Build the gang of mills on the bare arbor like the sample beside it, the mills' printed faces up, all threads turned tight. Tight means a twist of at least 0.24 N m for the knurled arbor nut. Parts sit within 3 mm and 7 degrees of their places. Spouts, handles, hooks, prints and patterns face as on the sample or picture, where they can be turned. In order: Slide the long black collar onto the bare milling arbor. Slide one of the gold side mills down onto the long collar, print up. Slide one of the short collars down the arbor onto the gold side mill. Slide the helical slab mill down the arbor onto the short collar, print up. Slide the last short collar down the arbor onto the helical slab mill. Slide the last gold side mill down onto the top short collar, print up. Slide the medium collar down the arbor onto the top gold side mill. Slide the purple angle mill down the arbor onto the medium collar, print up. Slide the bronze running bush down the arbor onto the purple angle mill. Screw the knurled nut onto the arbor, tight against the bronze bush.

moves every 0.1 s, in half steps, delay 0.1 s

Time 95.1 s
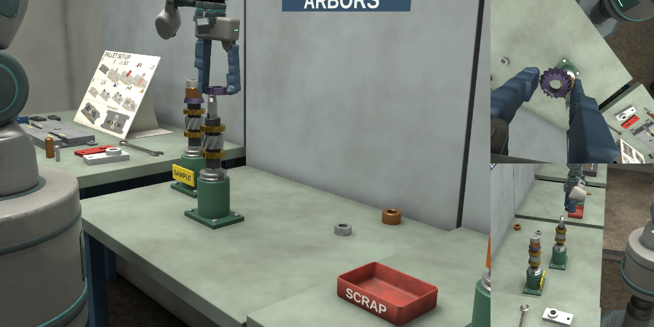C515 R479542559492600503408492538054e418435504

R480494563502494501500
R489504538
R495506516
hold
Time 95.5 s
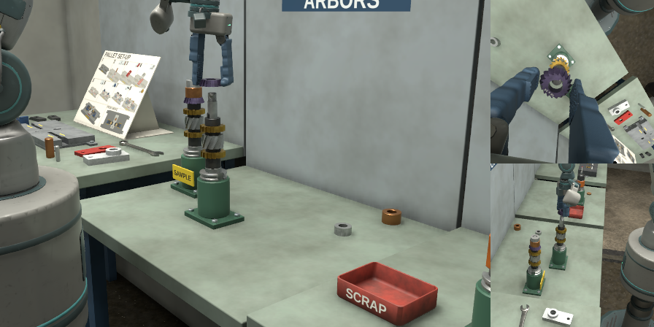C515 R475542571492600503407491534054e420436508

R499498497
hold
R499498497
hold
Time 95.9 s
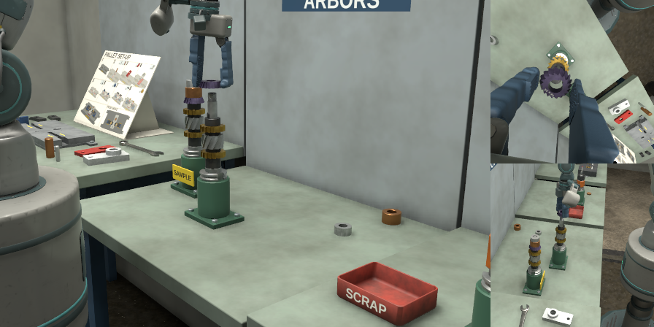C515 R475542571491600503407491534054e420436508

hold
hold
R500496496
hold
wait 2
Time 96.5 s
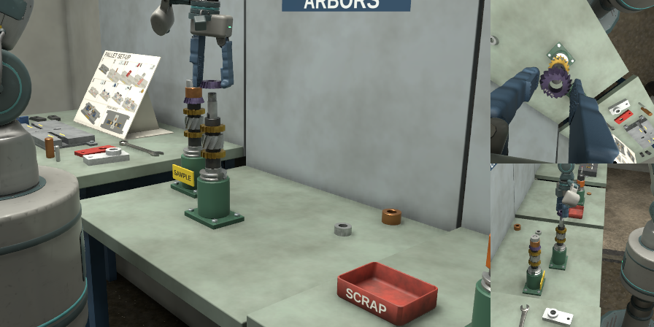C515 R476542570492600503407491534054e420436508

R499500497499500497500
R500504496
R500506496
R499506497
R499510497
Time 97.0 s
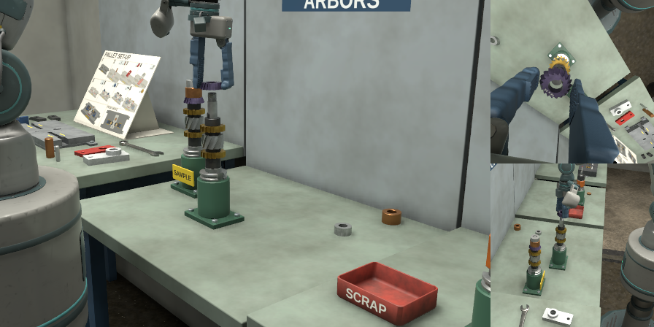C515 R476543570493600503406492534054e420437509

R498514496
R498518496
R499518497
R498520499
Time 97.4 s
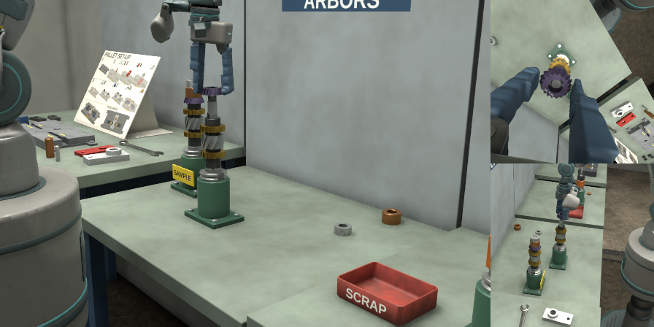C515 R476547570492600503406492535054e421437510

R498520499
R498524499
R499528497
R499528497
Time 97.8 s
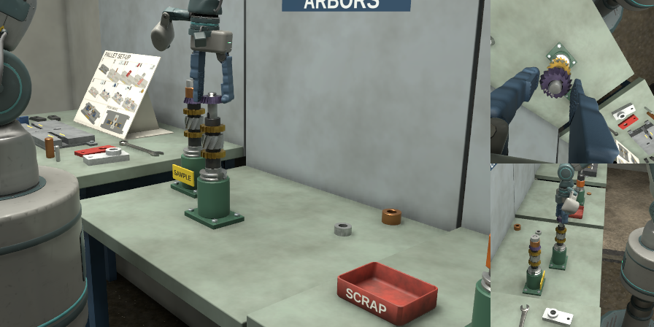C515 R476553570493600503406492534054e423438512

R498524496
R498518496
R498516496
R498514496
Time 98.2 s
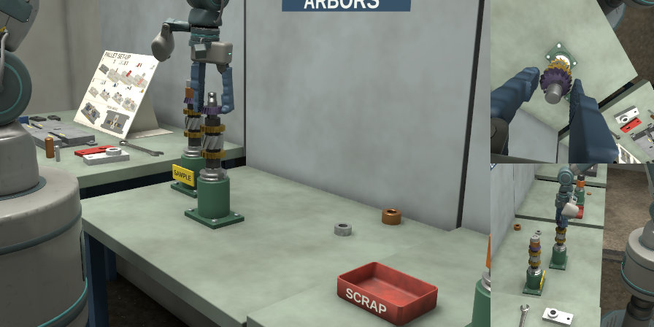C515 R476557570493600503406492534054e425439513

R498510496
hold
R498498496
hold
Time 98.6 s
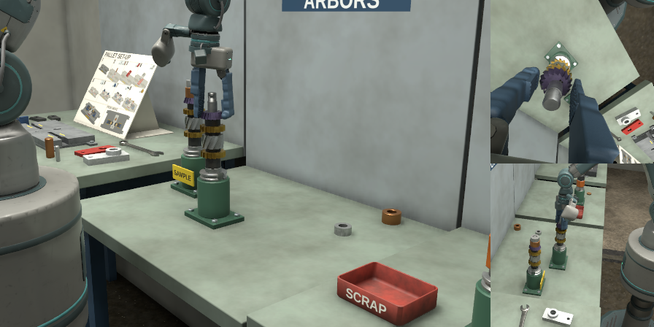C515 R476559570493600503406492534054e425440514

hold
R498498496500500500513
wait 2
R499498497
R498496499
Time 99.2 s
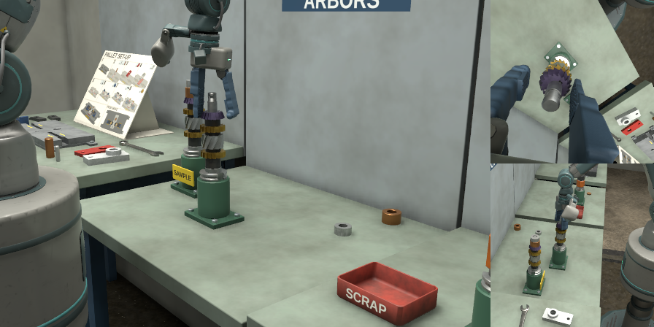C515 R476560570493600503406492534068e425440514

R496492500
R494476501
R496454500
R506428499
R515408498503502499500
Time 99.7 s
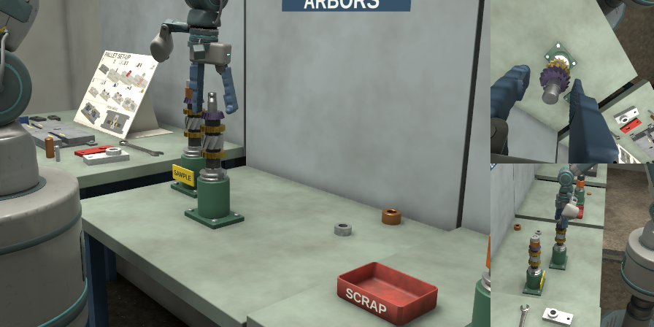C515 R475552570493600503406492534068e422438511

R543412503509504496489
R576434507516510493500
R602470509518514490500
R615500508519516488500
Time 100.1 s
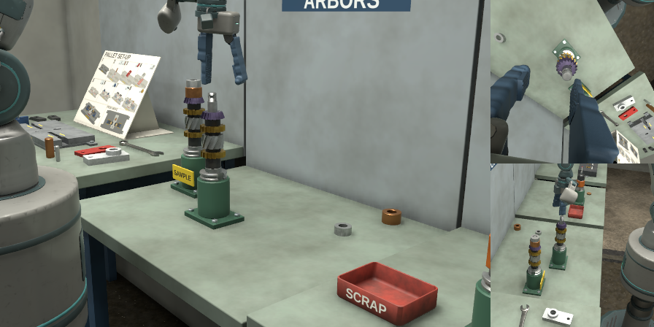C515 R486539571496599511408492538057e424437508

R612524508520516487500
R607540505518516485500
R602552502517514487500
R599560503516514486500
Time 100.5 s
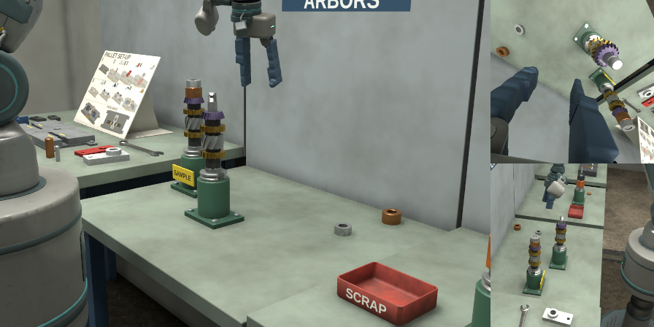C515 R508544573506597522412494547057e434442510

R596566500516512486500
R594568499516512486500
R592570496515510488500
R592572496513510487500
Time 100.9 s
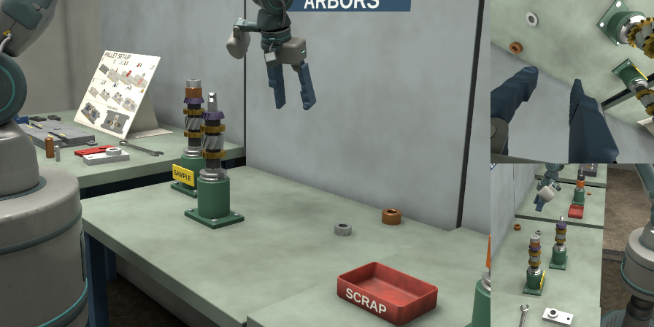C515 R530559573516593532416496554057e447451512

R590572495513510487500
R590572495512510488500
R589572494512508488500
R590572495512508488500
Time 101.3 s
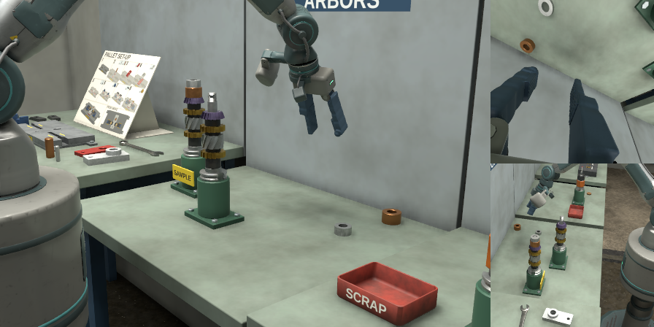C515 R546571572524590538419497558057e461462514

R589572494512508488500
R590572492510510487500
R588572491510508487500
R590572492510508487500
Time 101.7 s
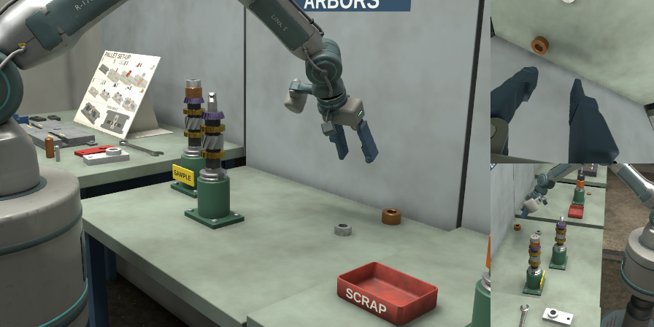C515 R564586571532585542422498562057e473477514

R583568490510508487500
R572562493510508487500
R554548493509506489500
R533536497507504493500
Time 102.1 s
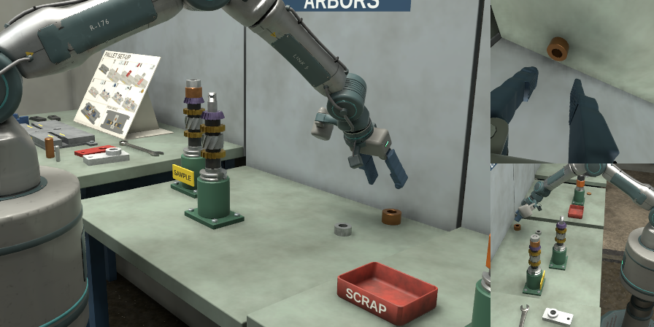C515 R580599569540579546425499566057e482493513

R518522497504504493500
hold
hold
hold
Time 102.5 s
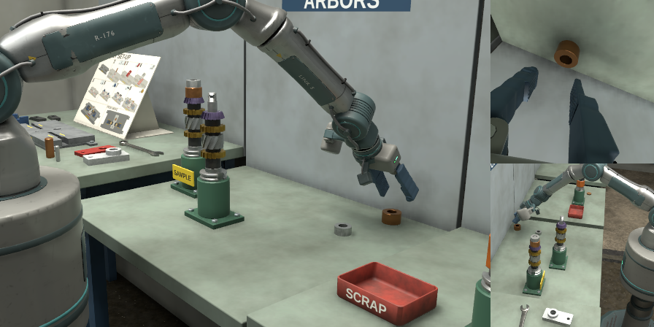C515 R584603569543577548426500567057e483497513

hold
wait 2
R494498501
hold
hold
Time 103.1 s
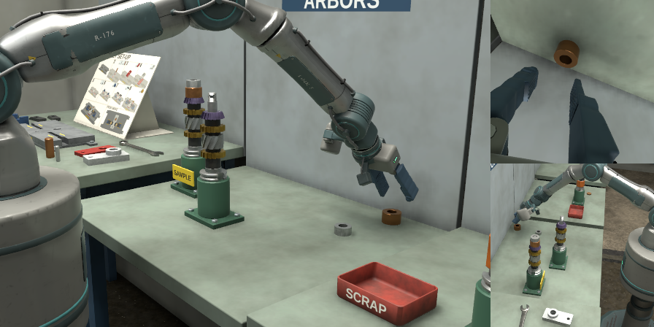C515 R584603569543577547426500567057e483497513

hold
R497510498
R498526499
R498548499
R497558501
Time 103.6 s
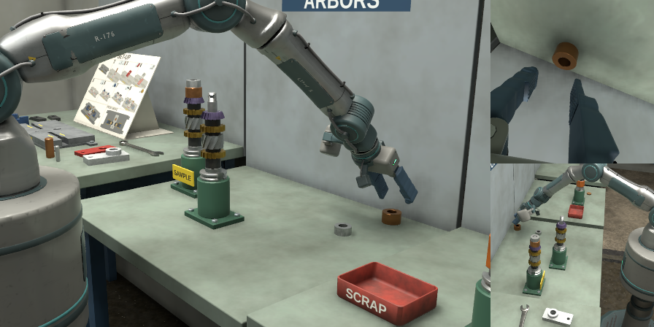C515 R584607569543577547426500567057e484501514

R496548500
R496528500500500500500
R497508498
hold
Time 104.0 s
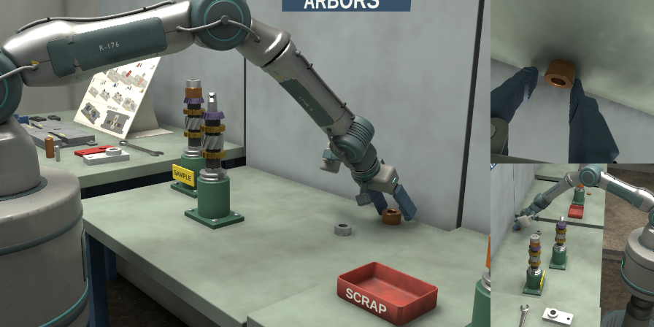C515 R584616569543577547426500567057e486506514

hold
R496498500
hold
R496498500500500500460
R497498501500500500460
R497498501500500500460
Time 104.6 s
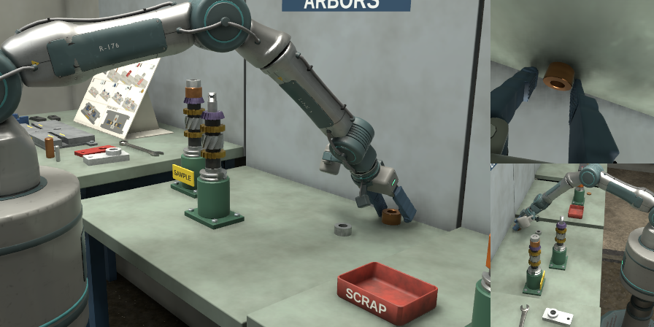C515 R584616569543577547426500567052e486506514

R496496500500500500460
R497496498500500500490
R497496498500500500490
R497490498501500498490
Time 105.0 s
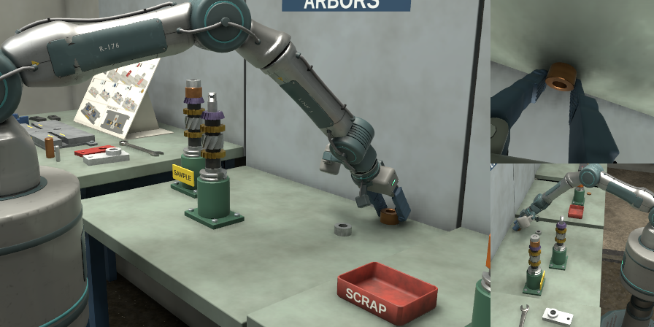C515 R584616569543577547426500567042e486506514

R496476500
R484458499500498500500
R463440499
R438428497497496501500
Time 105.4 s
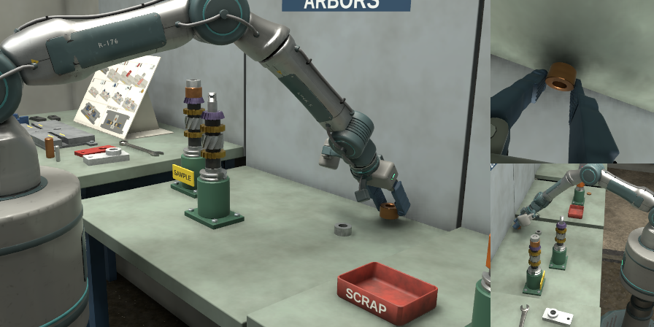C515 R580608569543577548425500567042e484499514

R422418497498494499500
R415414497499492502500
R413414496499490502500
R417412498499490502500
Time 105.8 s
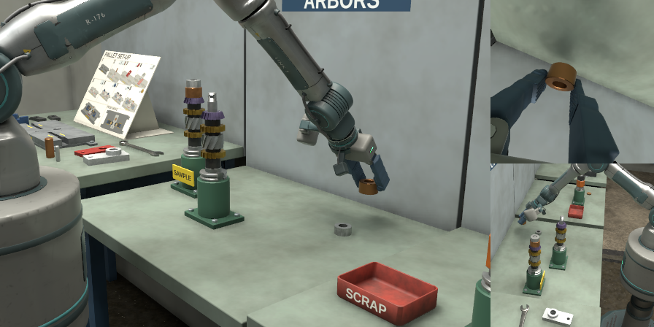C515 R566593568541577549423500563042e474479512

R418410499499490502500
R420406500499490502500
R423404499499488502500
R425404500499488502500
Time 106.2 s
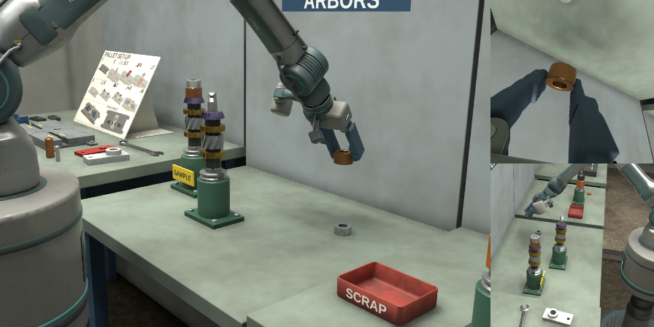C515 R551576568537577552419500558042e462461509

R426406502499486502500
R422408504500486500500
R417412505500486500500
R410420505500488500500
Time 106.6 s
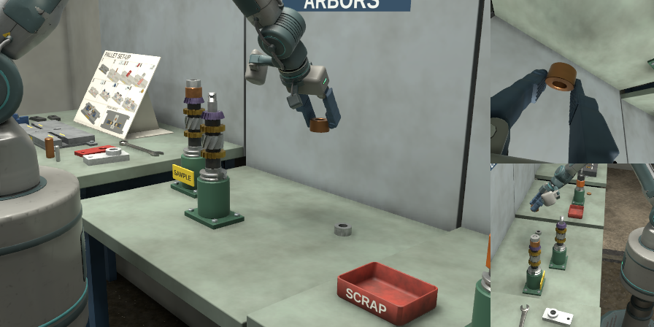C515 R536558569532577555414500551042e447448505

R404428507500488500500
R396438509500488500500
R392446508500488500500
R390454507500490500500
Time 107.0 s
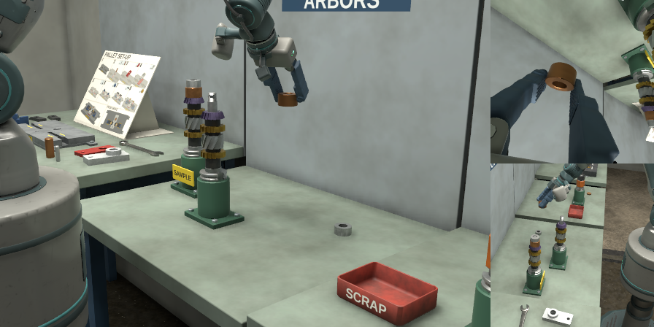C515 R516546571528577557410501544042e430438500

R388458506502492501500
R385464507502492501500
R384468506500492500500
R391476506500494500500
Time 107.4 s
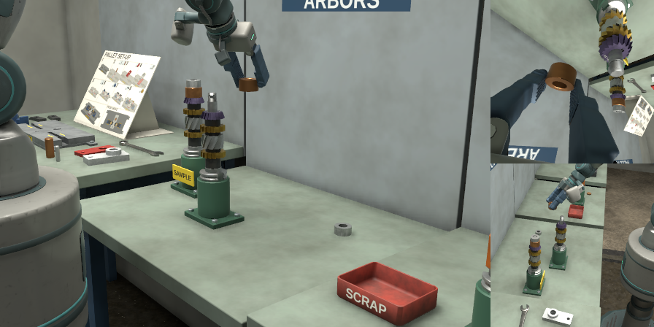C515 R494539572526577559408501540042e413432494

R406482503500496500500
R431490502502496501500
R457500502
R478504501
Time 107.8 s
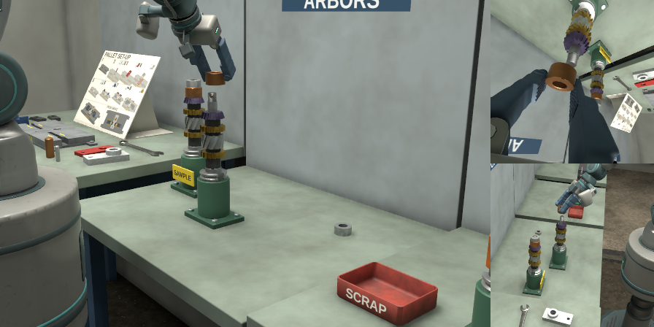C515 R479537573525576560407500538042e404430490

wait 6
R499496497
hold
hold
hold
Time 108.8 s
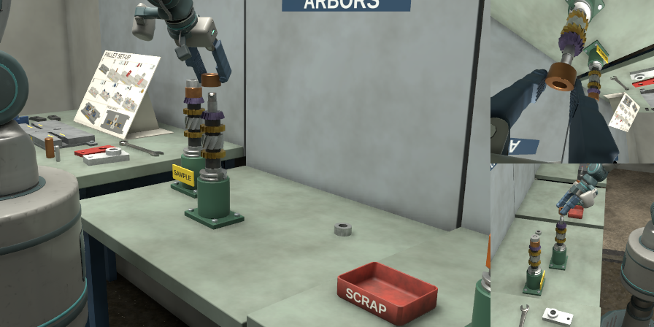C515 R479538573524577560407500538042e404430490

R500500500
R501504503
R501508503
R500512500
R498516496
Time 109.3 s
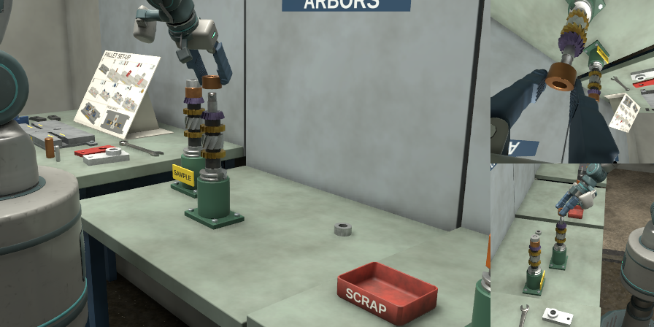C515 R479540574524577560407500537042e405430491

R498516496
R499518497
R499518497498500499500
R498522496
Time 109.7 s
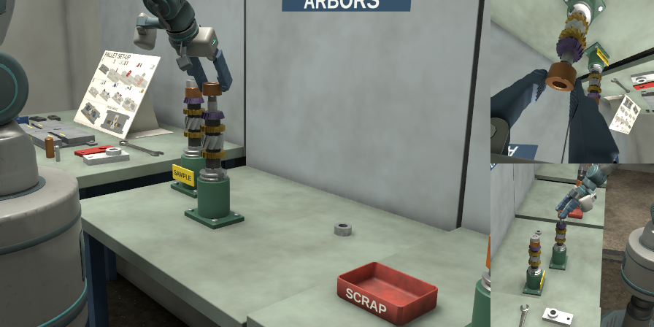C515 R479544574524577560407500537042e408431493

R497520498
R497526498
R498526499
R498526496
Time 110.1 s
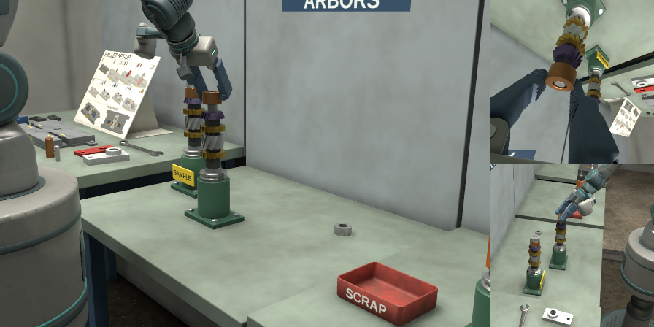C515 R479549574524577560407500537042e411432496

R498516496
R498510496
R498504496
R498502496
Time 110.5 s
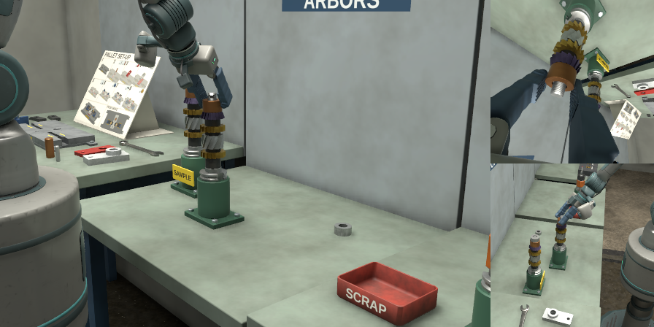C515 R479552574524577559407500537042e413432497

hold
hold
R498500496500500500514
hold
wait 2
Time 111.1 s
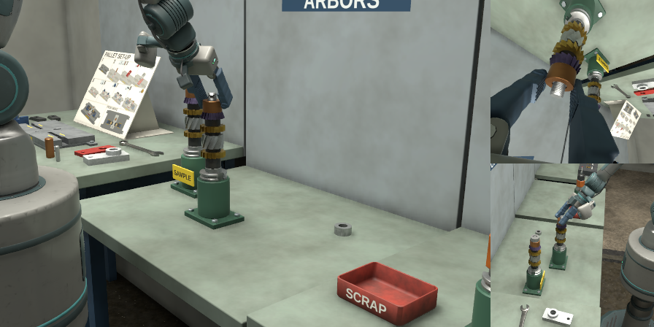C515 R479553574524577559407500537056e413432497

hold
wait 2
R496494500
R492490498
R487476480
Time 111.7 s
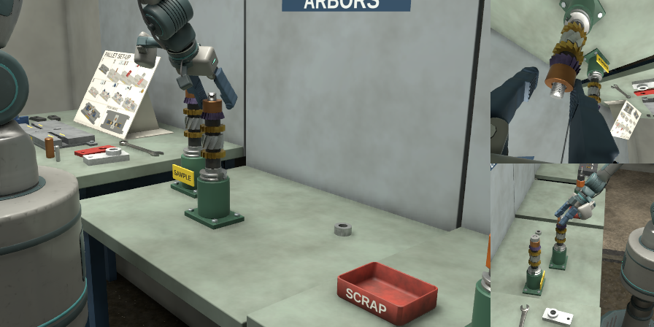C515 R479552574524577559407500537056e412432497

R486464458
R499460436500488500500
R521470424497474501494
R552492424493462503500
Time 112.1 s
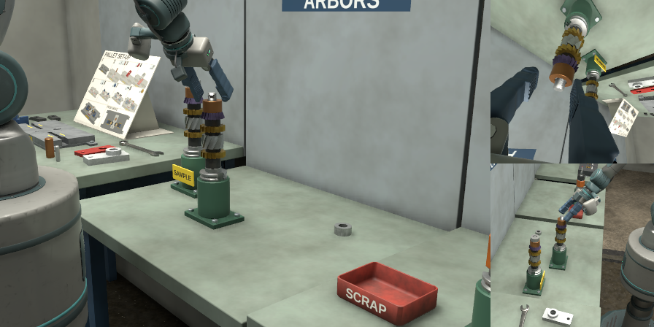C515 R478545563520577561405501530056e407430489

R574512430489456503500
R586532440486450503500
R589542447486448501500
R588552456484446499500
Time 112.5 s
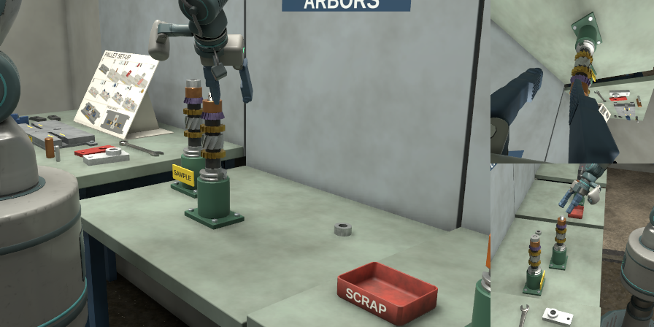C515 R492549552501581558400500502050e427435492

R586558466483446497500
R586566478482444496500
R584570486481446493500
R582576492481446488500
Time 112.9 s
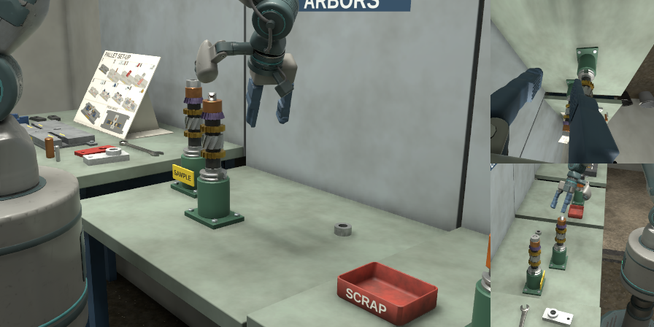C515 R510561545482587545407500464050e451449497

R580578495481446486500
R579580497480448483500
R578580499481450481500
R578582499483450478500
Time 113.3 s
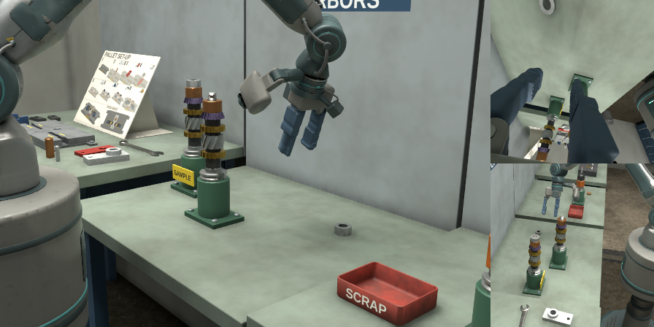C515 R527578543477594525426500432050e467466505

R579584497484450476500
R579584494485450474500
R576582491486452473500
R568574488491456473500
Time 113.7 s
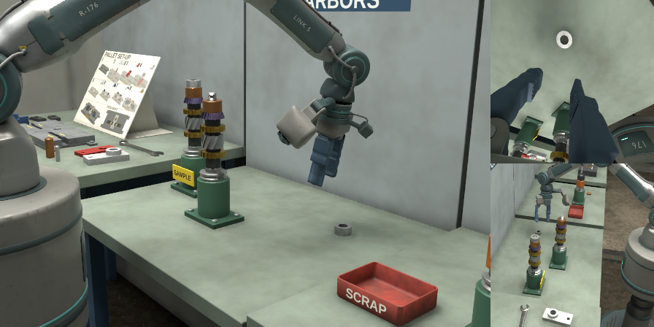C515 R543595542485599507454499411050e477482511

R557564488494462475500
R537546490495472481500
R519530495497482486500
R507512500499490490500
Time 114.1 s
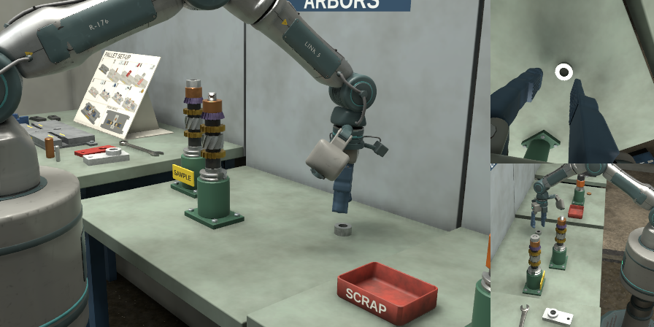C515 R553607539497600500476500403050e480489513

R502502501500496496500
hold
R497496501
hold
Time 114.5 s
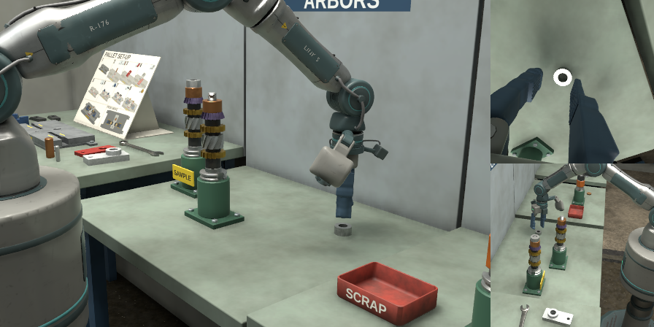C515 R554608539500600500479500402050e480489513

R497506501
R497518501
R498534499
R498542499
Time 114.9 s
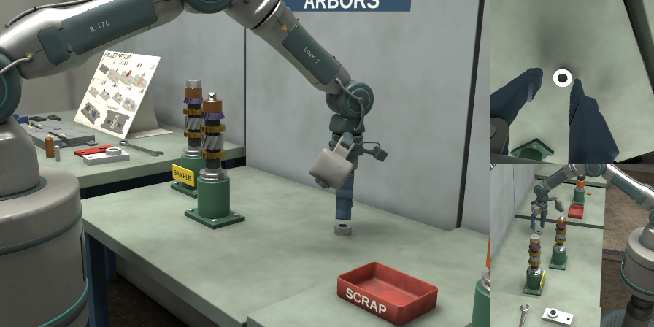C515 R554612539500600500479500402050e481491513

R498540499
R497530501
R497516501
hold
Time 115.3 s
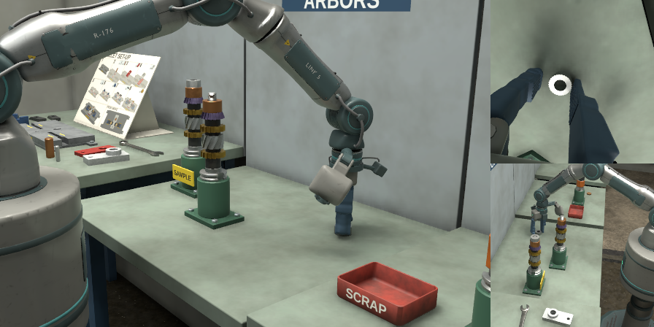C515 R554618539500600500479500402050e483496514

hold
hold
hold
R498496499500500500460
R498496499500500500460
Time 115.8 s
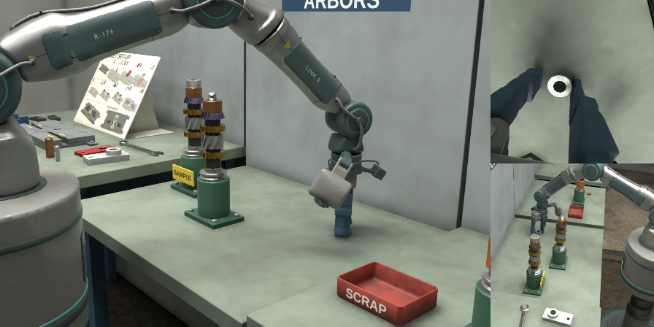C515 R554619539500600500479500402050e483496514

R498498499500500500460
R497498501500500500462
R497494501
R497484501
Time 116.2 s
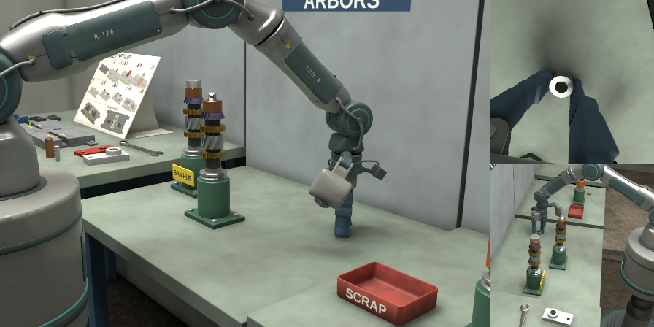C515 R554619539500600500479500402035e483496514

R494468501
R481446505501498498500
R461428509501496498500
R447412514500492500500
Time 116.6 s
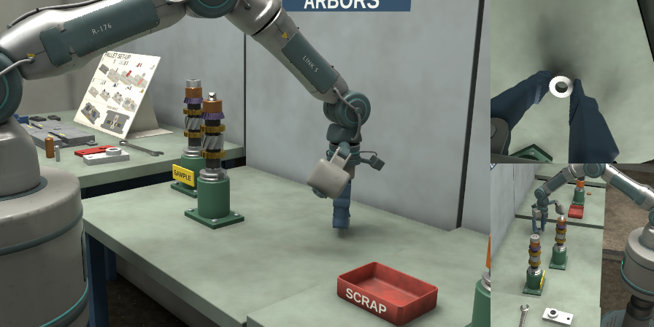C515 R551610540501600501480501402035e479487514

R439402519499492502500
R441396520499490502500
R444394519500490500500
R447392517500490500500
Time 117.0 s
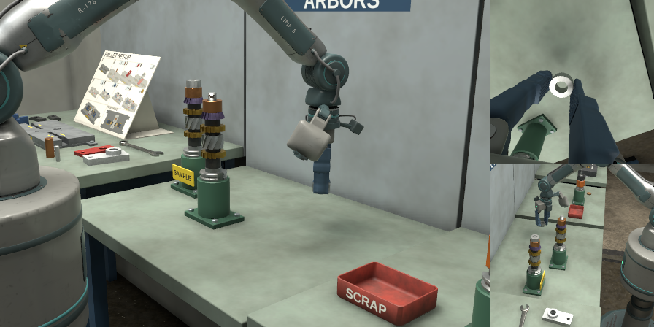C515 R538588544501600500487501401035e467470514

R450390516500490500500
R451390519500488500500
R448392520499486502500
R442396521499486502500
